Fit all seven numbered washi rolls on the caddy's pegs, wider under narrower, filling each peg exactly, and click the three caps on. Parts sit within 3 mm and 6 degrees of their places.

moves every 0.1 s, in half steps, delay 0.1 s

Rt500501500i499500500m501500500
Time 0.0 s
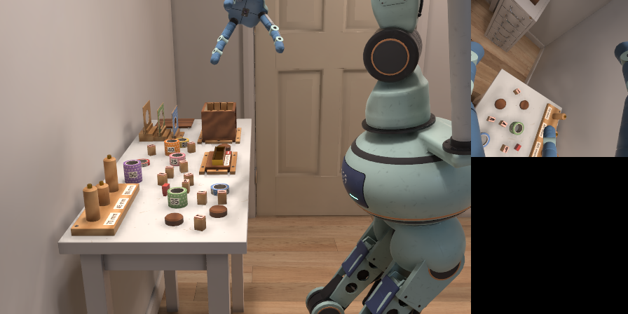C519 R499528534488551415403474498142t500418647i571541647m429541647e573449558

R496508501504498499500t500512500i490494500m510494500
R488522502510496501500
R476538503516494502500t500510499i491495499m509495499
R468554504525490503500t500507499i491495499m509495499
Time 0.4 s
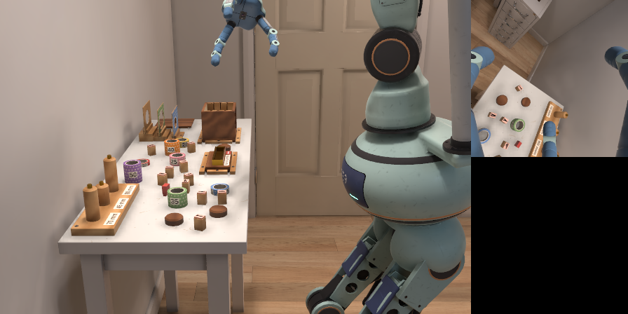C519 R496533534490556418404474494123t500430647i560535647m440535647e569449559

R464564505529488504500t500506500i490495500m510495500
R460568505533486504500t500505500i490494500m510494500
R458570506533486504500t500506500i489494500m511494500
R458572506533488504500t500507500i490494500m510494500
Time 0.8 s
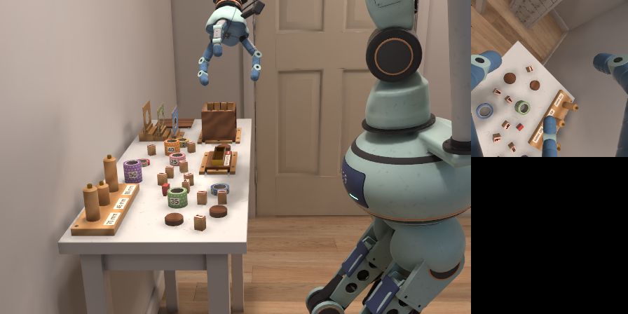C519 R488549536496573432406475478100t500438646i548528647m452528647e558451561

R458572506535488503500t500508500i490494500m510494500
R460570505535488503500t500509500i496497500m504497500
R460570503533488506500t500509500i496497500m504497500
R460570503533488506500t500509500i497498500m503498500
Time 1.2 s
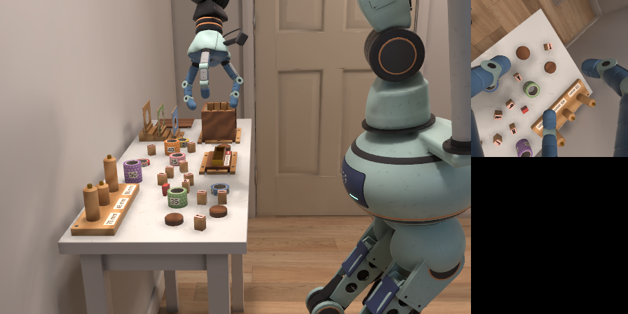C519 R479565537500588452409480463081t500449646i540523647m460523647e547456561

R460572503533486504500t500501500i499500500m501500500
R460572503533486504500t500506499i489494498m511494498
R458574504533488504500t500505500i498499500m502499500
R458574504533488506500t500509499i490494498m510494498
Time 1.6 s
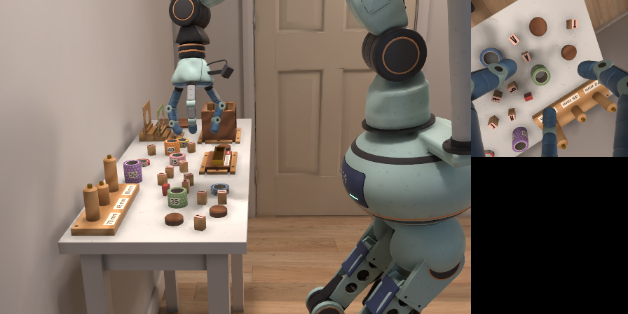C519 R471579539502596472414487451068t500454646i534520646m466520646e537461558

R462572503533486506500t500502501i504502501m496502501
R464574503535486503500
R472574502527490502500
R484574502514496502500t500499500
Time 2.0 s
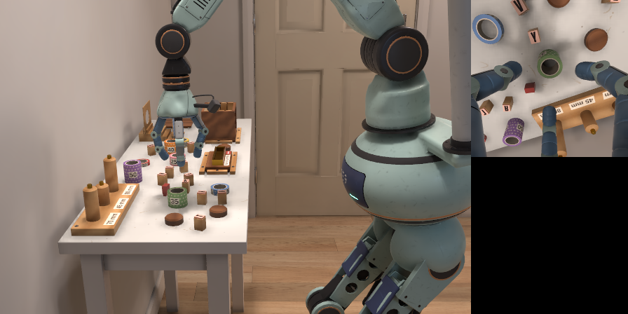C519 R462598540501600498420500440068t500458647i536521647m464521647e522473551

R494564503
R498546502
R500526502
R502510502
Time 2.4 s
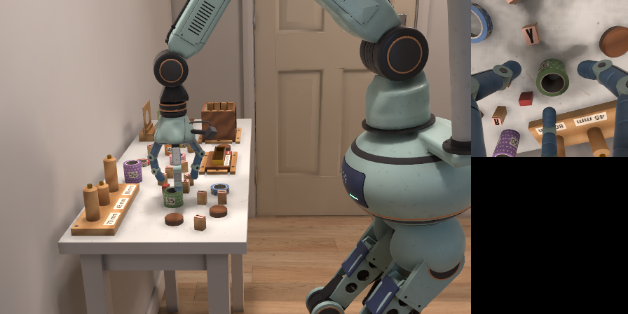C519 R461608541501600500420500440070t500457647i537521647m463521647e516479550

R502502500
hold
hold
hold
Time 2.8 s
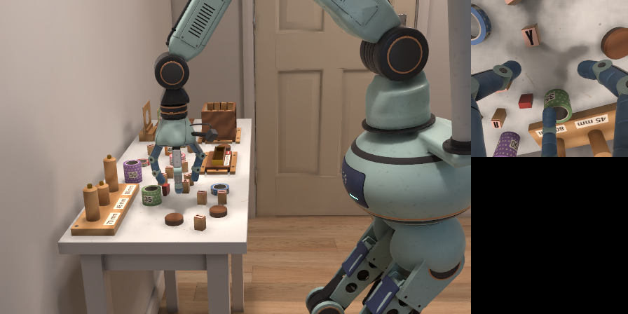C519 R462609540500600500420500440070t500457647i537521647m463521647e516479550

hold
R492498503500506500500
R484496504500512500500
R480496505500520500500
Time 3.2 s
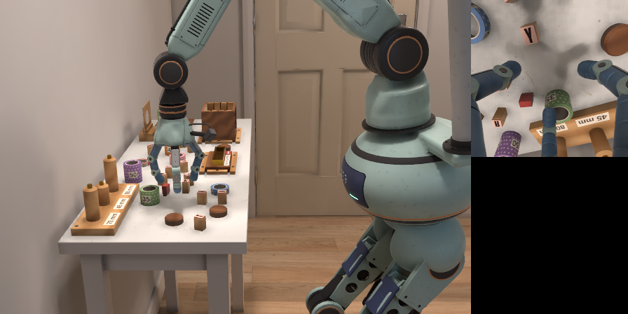C519 R460608541500600500417500444070t500457647i537521647m463521647e515479550

R478494505500526500500
R475496506500530500500
R473496506500532502500
R473498506500534500500
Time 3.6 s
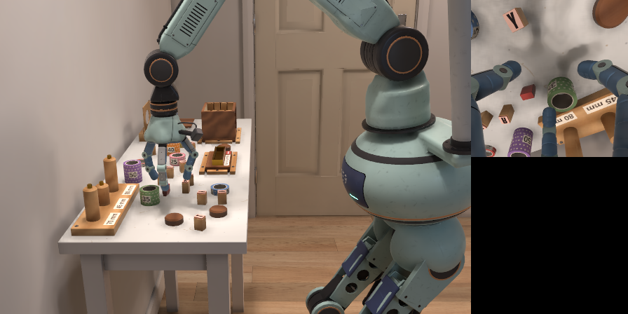C519 R455607542500600500407500463070t500457647i537521647m463521647e513481551

R473496506500534500500
R473496506500532500500
R473498506500532502500
R476500505500530502500
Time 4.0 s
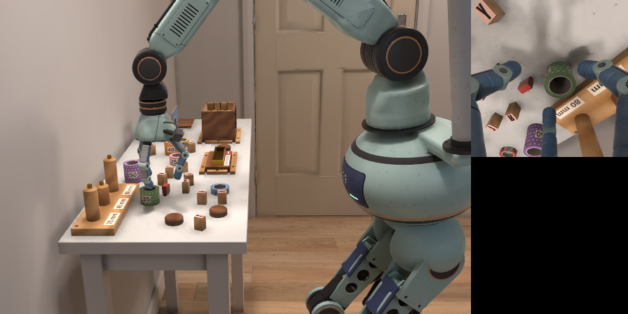C519 R449607543500600500401500488070t500457647i537521647m463521647e511484551

R478498505500526500500
R482498502500518500500
R490500501500512500500
hold
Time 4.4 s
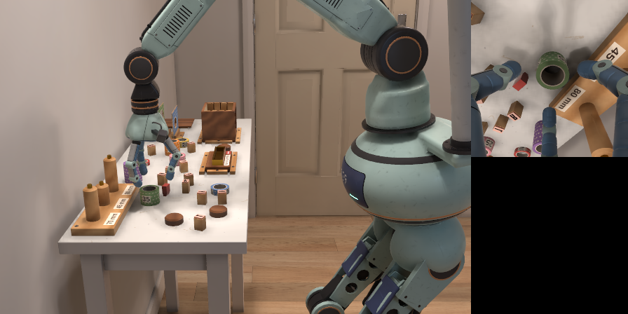C519 R445606544500600500400500503070t500457647i537521647m463521647e509486552

R498500500
hold
hold
R500520500t500505500i495498500m505498500
R502540500
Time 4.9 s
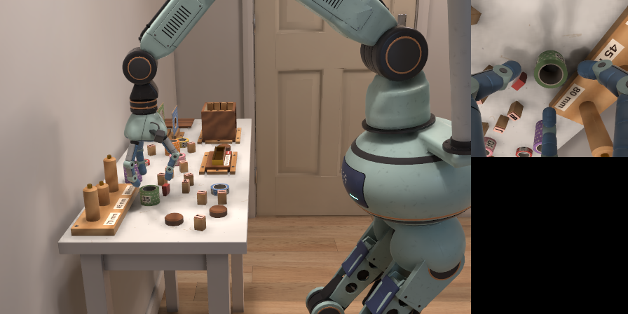C519 R445608544500600500400500503068t500458647i536521647m464521647e509487552

R502550500t500505500i495497500m505497500
R500544500t500505500i495497500m505497500
R500534500t500505500i495497500m505497500
R500520500t500505500i495497500m505497500
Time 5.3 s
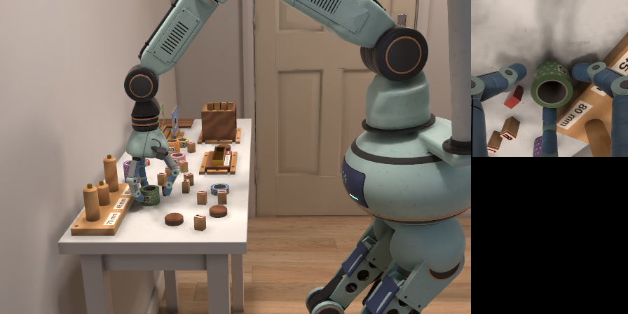C519 R445617544500600500400500503054t500465647i530518647m470518647e505492551

Rt500505500i495497500m505497500
Rt500505500i495497500m505497500
Rt500505500i495497500m505497500
Rt500505500i495497500m505497500
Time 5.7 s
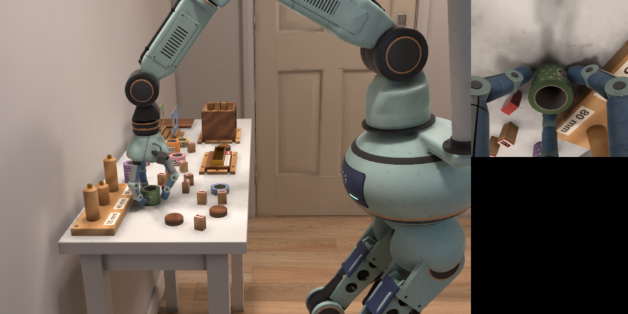C519 R445618544500600500400500503042t500471647i525514647m475514647e505493551

Rt500501500i499499500m501499500
Rt500508497i490494496m510494496
Rt500515493i481489490m519489490
Rt500520491i474485486m526485486
R500490500
R500474500i476486487m524486487
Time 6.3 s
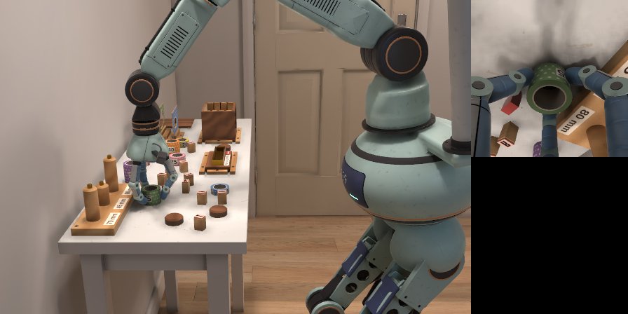C519 R445618544500600500400500503038t500473646i523513646m477513646e505492551

R498456500
R494442497
R474436487
R451440479
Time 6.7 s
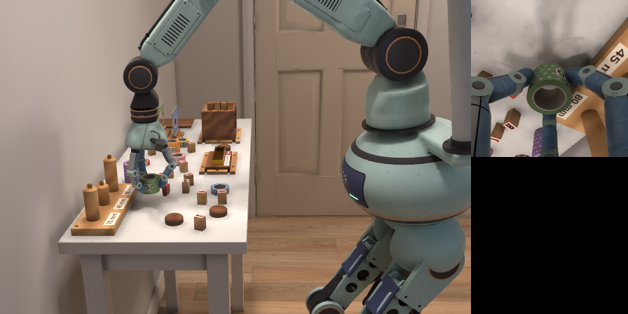C519 R444609544500600500400500503037t500473646i523513646m477513646e508488551

R434450473
R425458468500502500500
R431468469
R442472474
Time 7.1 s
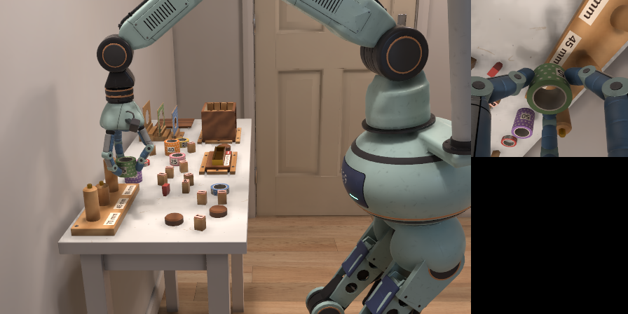C519 R429597537500600500400500504037t500473646i523513646m477513646e504494548

R457480482
R470486488
R483494492
hold
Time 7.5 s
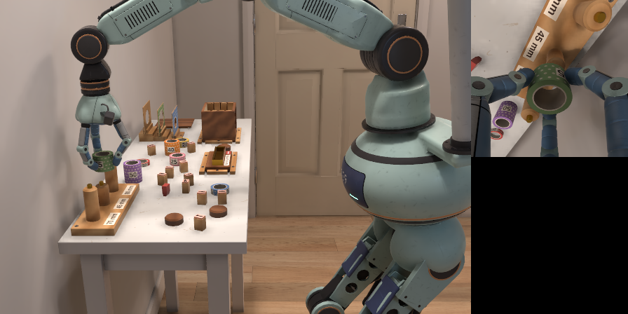C519 R421593533500600500400500504037t500473646i523513646m477513646e501501547

R500500500
hold
R500502500
R498516498t500517493i477487488m523488488
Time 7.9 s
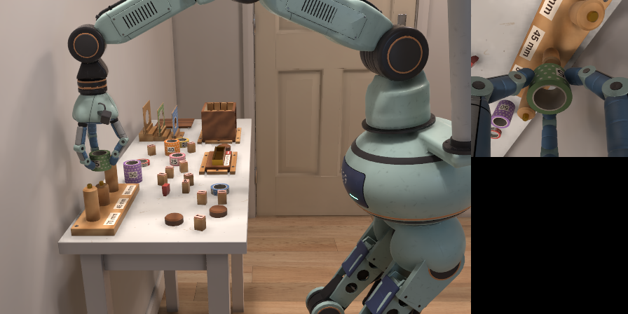C519 R421593533500600500400500504037t500473646i523513646m477513646e501500547

R496532499i478488489m522488489
R496540499t500516493m521488489
R498538500t500516494i479488490
R500532500m521488490
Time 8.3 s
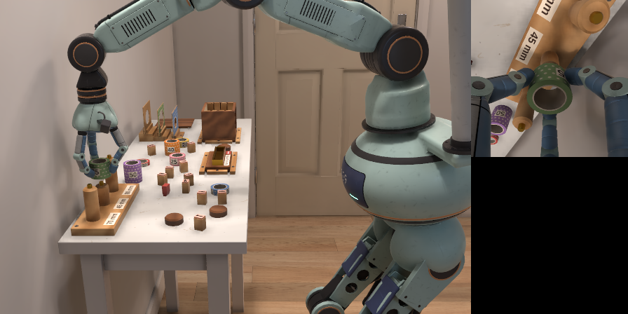C519 R420600533500600500400500504038t500473646i523513646m477513646e499505547

R500524500
R500530500
R500538500
R500542500t500515494i480489490m520489490
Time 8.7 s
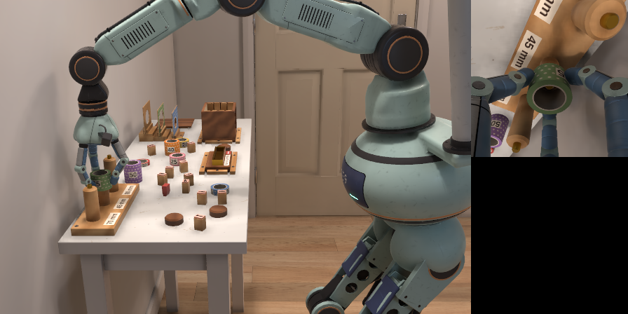C519 R420606533500600500400500504038t500473646i523513646m477513646e498509546

R500540500
R500528500
R502516500
R500506500
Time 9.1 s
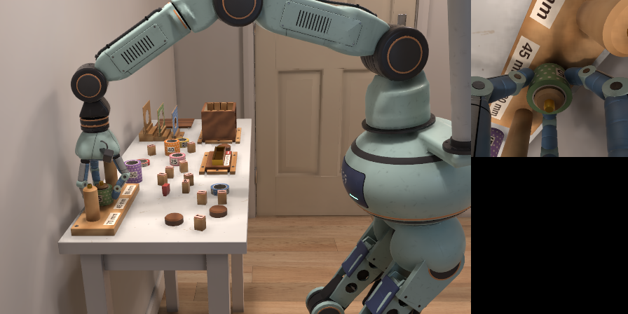C519 R420613533500600500400500504038t500473646i523513646m477513646e497512546

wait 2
R500502500t500508497i489494496m511494496
Rt500501500i499500500m501500500
Rt500498500i502501500m498501500
Rt500496500i503502500m497502500
Rt500490500i509505500m491505500
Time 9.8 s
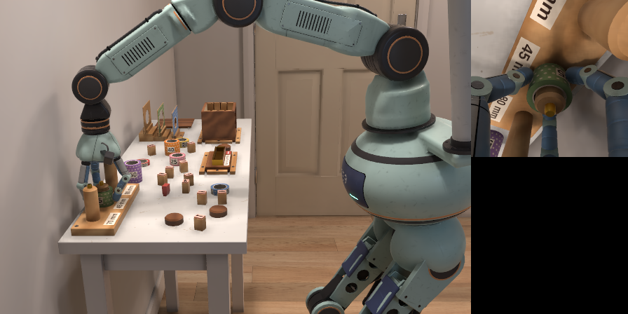C519 R420614533500600500400500504043t500470646i525515647m475515647e497512546

Rt500487500i512507500m488507500
Rt500491500i509505500m491505500
hold
hold
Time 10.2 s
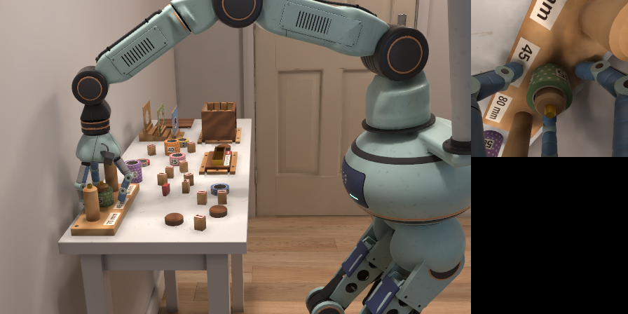C519 R420614533500600500400500504066t500459646i536520647m464521647e496512546

hold
R500488500
R500470500
R500446500
R500426502
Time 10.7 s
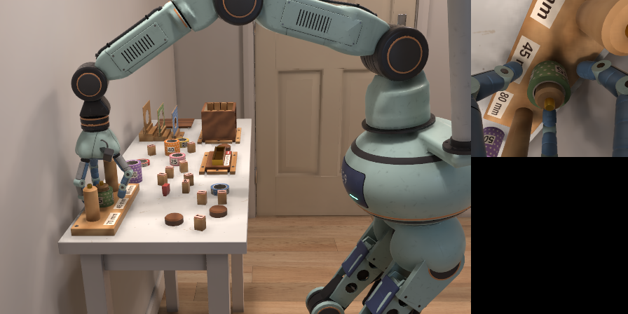C519 R420610533500600500400500504067t500459646i536521647m464521647e498508546

R502418518
R510426543
R514448571
R517476593
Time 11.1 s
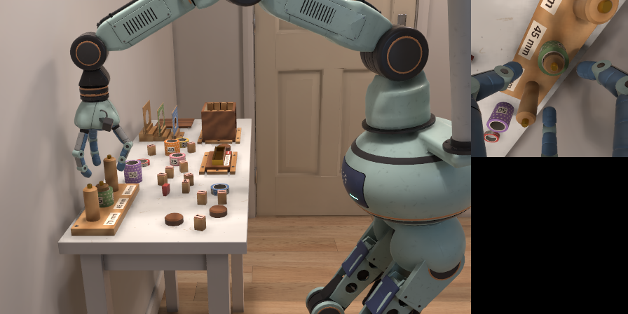C519 R421594539499600500400499504067t500459646i536521647m464521647e502498551

R520496602
R520500604
R520510602
R519528594
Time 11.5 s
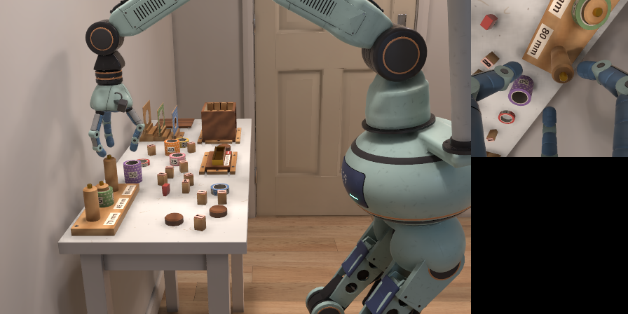C519 R425592561500600500400500504067t500459646i536521647m464521647e504493561

R515546581
R510556559
R508554541
R506542525
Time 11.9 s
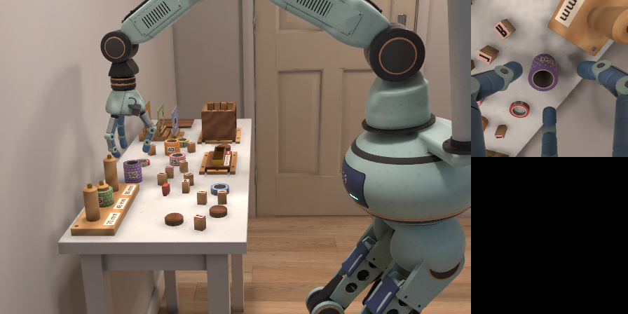C519 R428603577500600499400500504067t500459646i536521647m464521647e502497568

R504526514
R503510506
R500502502
hold
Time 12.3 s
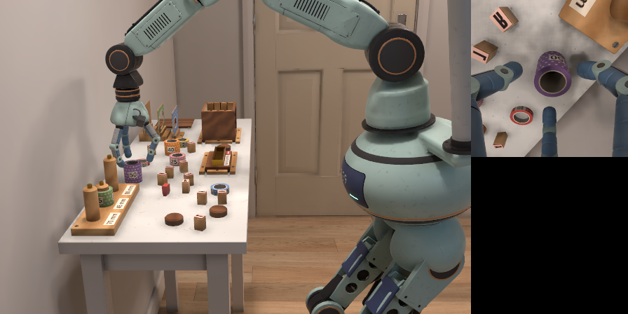C519 R429607580500600500400500504067t500459646i536521647m464521647e502498569

hold
R500516498t500505500i495497500m505497500
R497530496
R498538498t500505500
R500534500t500505500i495497500m505497500
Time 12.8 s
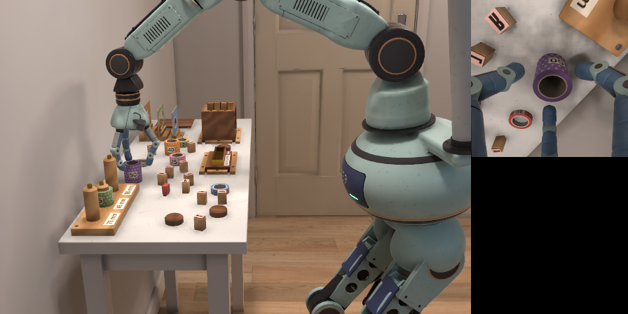C519 R429612579500600500400500504059t500463647i533519647m467519647e500502569

R500524500t500505500i495497500m505497500
R500514500t500505500i495497500m505497500
R500506500t500505500i495497500m505497500
Rt500505500i495497500m505497500
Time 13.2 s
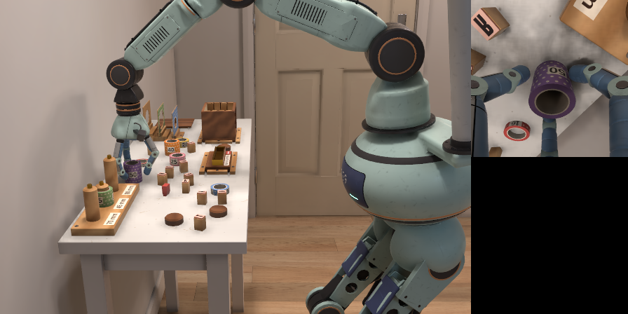C519 R429616580500600500400500504047t500469646i527516647m473516647e499504569

Rt500505500i495497500m505497500
Rt500505500i500500499m500500499
Rt500504499i494497498m506497498
R500498500t500511496i484491493m516491493
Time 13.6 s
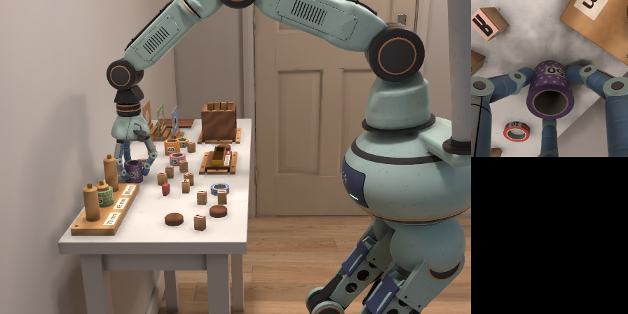C519 R429616580500600500400500504041t500473647i525515647m475515647e499504569

R500488500t500517492i475486488m525486488
R500474500t500518491i474485486m525485486
R500454498
R499438494i475486487
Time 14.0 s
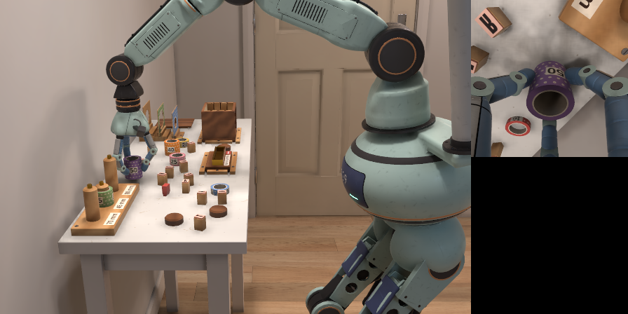C519 R429611579500600500400500504037t500474646i523513646m476513646e501500569

R497424480m525486487
R495418462
R492424445
R491430433
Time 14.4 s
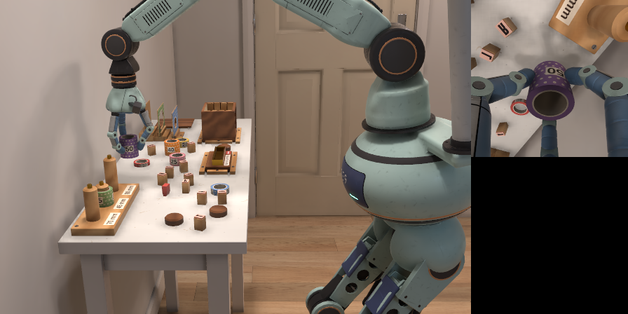C519 R428596574500600500400500504037t500474646i524513646m477513646e504494567

R489446421
R488462411
R487478405
R487490403
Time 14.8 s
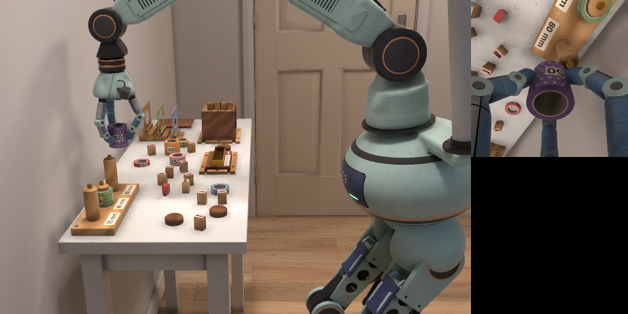C519 R425585553500600500400500504037t500474646i524513646m477513646e506490556

R487494403
R486494401
R487494403
R487494403
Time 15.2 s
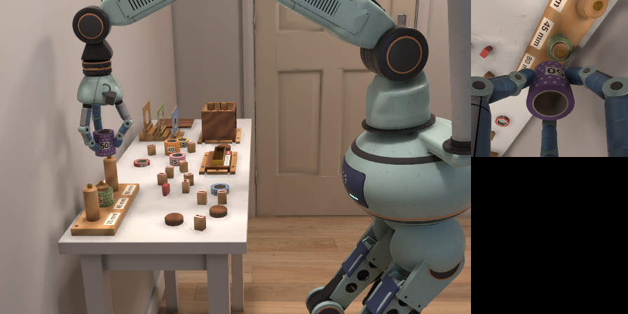C519 R423584534500600500400500504037t500474646i523513646m477513646e505494549

R488494413
R490494425
R492496445
R495498462
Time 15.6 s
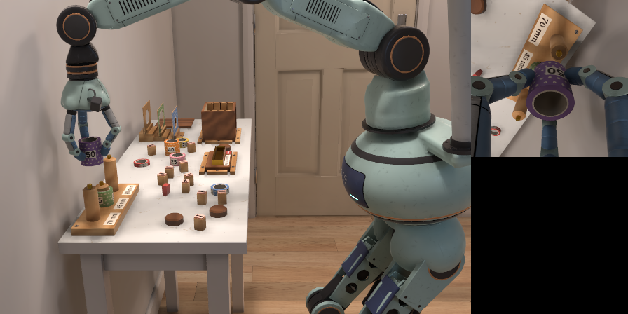C519 R420582515500600500400500504037t500474646i523513646m477513646e502502539

R497500480
hold
hold
hold
R498520502t500517493i476487488m524487488
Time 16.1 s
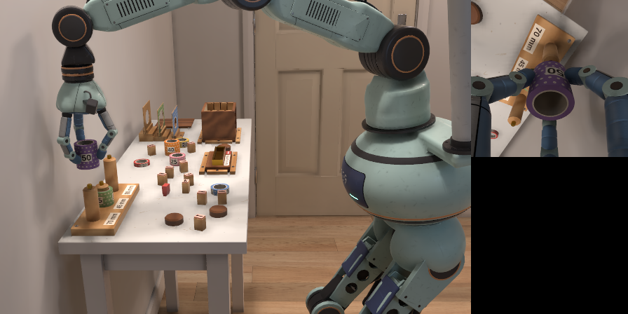C519 R420582513500600500400500504037t500474646i523513646m477513646e502503537

R496542503
R496552501t500516493i477487488m523488488
R498548500
R500536500t500516494i478488489m522488489
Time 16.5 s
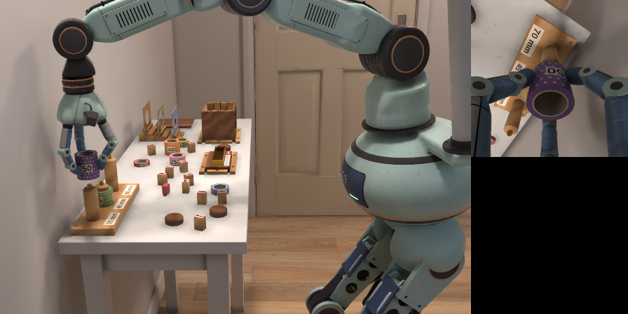C519 R419591513500600500400500504038t500474646i524513646m477514646e500508537

R500528500
R500532500i477488489
R500542502
R500546502
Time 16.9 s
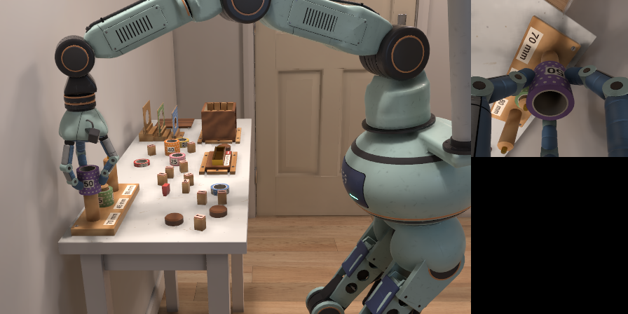C519 R419598513500600500400500504038t500474646i524513646m477513646e499511537

R500548500t500515494i478489490m521489490
R500546498
R502546500
R500530500
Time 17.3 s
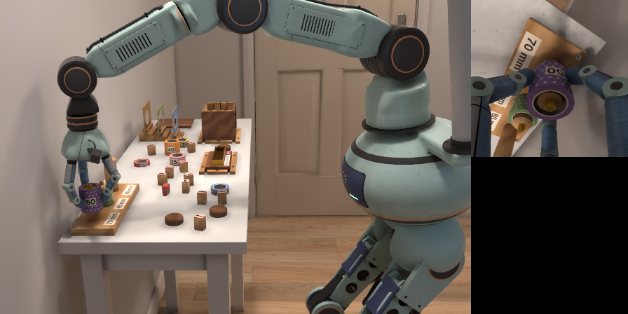C519 R419608513500600500400500504038t500474646i524513646m477513646e498515536

R500518500
hold
hold
R500502500t500511496i484491493m516492493
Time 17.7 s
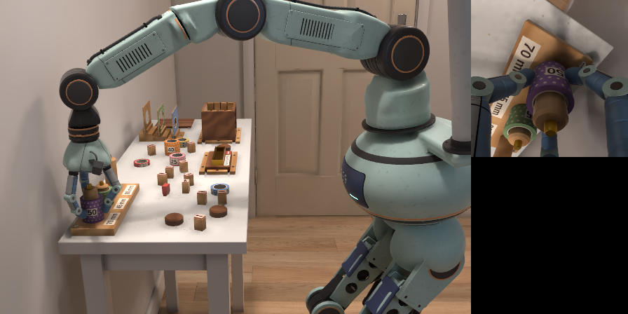C519 R419612513500600500400500504039t500473646i524514647m476514646e497518536

Rt500504499i494497498m506497498
Rt500499500i501500500m499500500
Rt500497500i503502500m498501500
Rt500495500i504502500m496502500
Rt500486500i512507500m488507500
Rt500488500i510506500
Ri507504500m493504500
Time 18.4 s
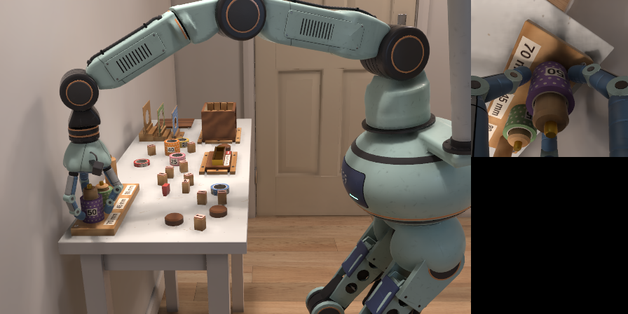C519 R420612513500600500400500504058t500463646i532518647m468518647e497518536

Rt500498500i502501500
hold
R500496500
R500480500
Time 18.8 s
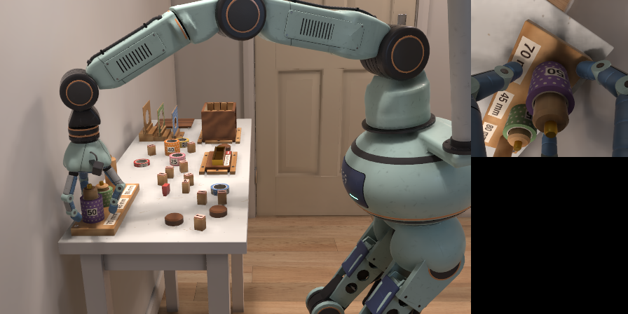C519 R419612513500600500400500504067t500459646i536520647m464520647e497518536

R500460500
R500438502
R501422506
R502424532
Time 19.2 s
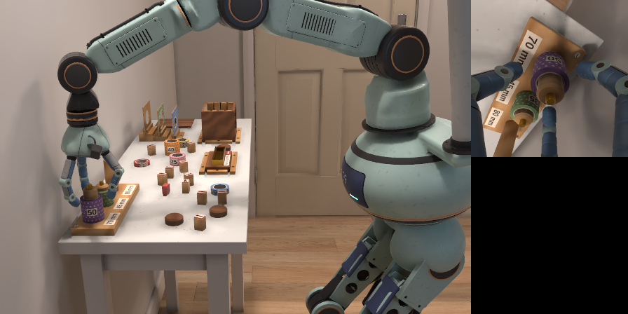C519 R420600514500600500400500504067t500459646i536520647m464520647e499510537

R506438560
R510462583
R509478598
R510492600
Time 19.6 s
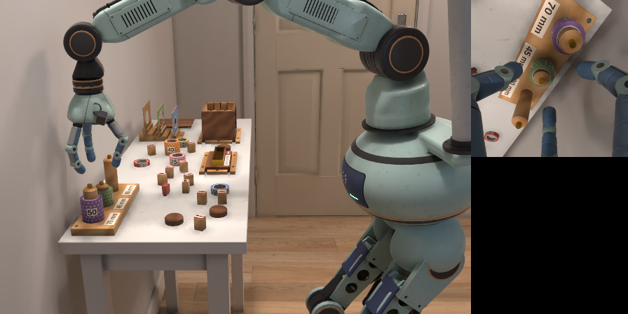C519 R421590528500600500400500504067t500459646i536520647m464520647e502501543

R510496602
R510498600
R510498602
R510500602
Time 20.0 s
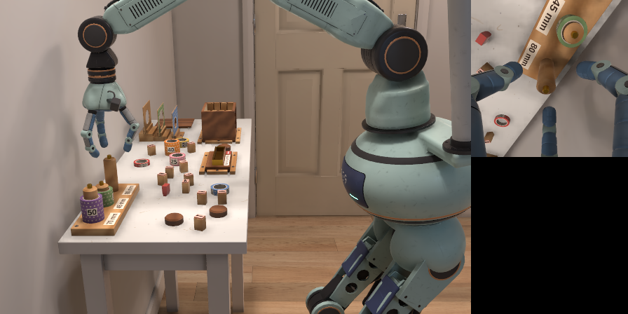C519 R423589553500600499400500504067t500459646i536520647m464520647e504494556

R510502602
R510508600
R509516598
R509526598
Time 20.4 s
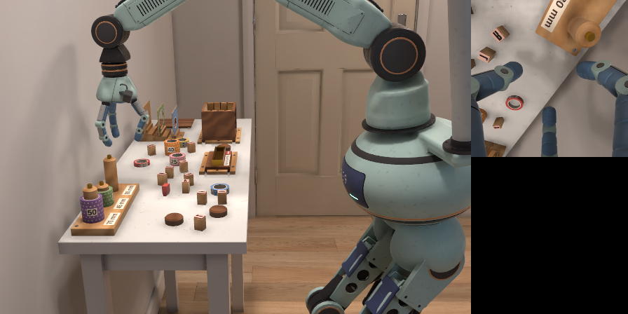C519 R425591574500600499400500504067t500459646i536520647m464520647e504493566

R509534596
R509538594
R509538596
R509538594
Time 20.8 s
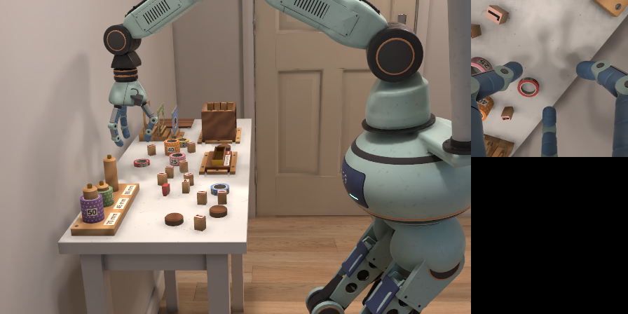C519 R427599595500600499400500504067t500459646i536520647m464520647e503498577

R508542588
R507552568
R504558544
R503550520
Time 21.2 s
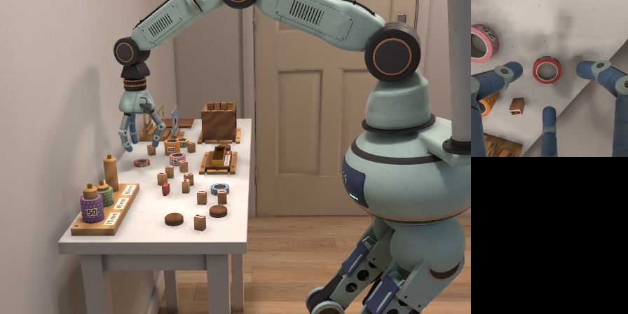C519 R428610610500600499400500504067t500459646i536520647m464520647e501507585

R501536506
R500518500
R500506500
hold
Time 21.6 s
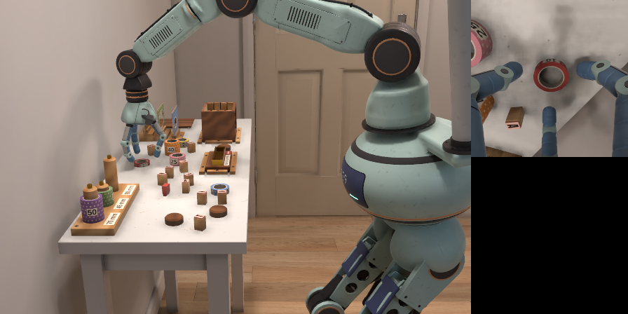C519 R428615611500600500400500504067t500459646i536520647m464520647e500510586

hold
R502514498t500504500i496498500m504498500
R502528498t500505500i493496499m507496499
R502528498500498500500t500503500i497498500m504498500
R500518500t500506499i492495498m508495498
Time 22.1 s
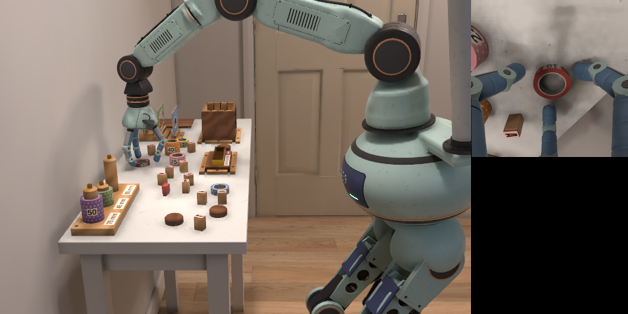C519 R429619611500600500400500503057t500463646i531518646m469518646e499512586

R500510500t500501500i501501500m499501500
Rt500499500
hold
Rt500497501i503502501
